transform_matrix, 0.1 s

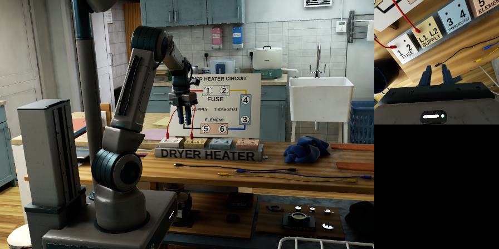R 134 516 178, 3 8 -100, 91 -42 0, 26. Base. Camera 518 -966 556, -24 94 -25, 97 23 -5
matrix: 0.423 0.905 0.034 0.134 0.902 -0.425 0.082 0.516 0.089 -0.004 -0.996 0.178; gripper: 0.026
base: 0.000 0.000 0.000

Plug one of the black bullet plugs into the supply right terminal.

matrix: 0.629 0.775 -0.066 0.125 0.771 -0.632 -0.080 0.495 -0.104 -0.001 -0.995 0.171
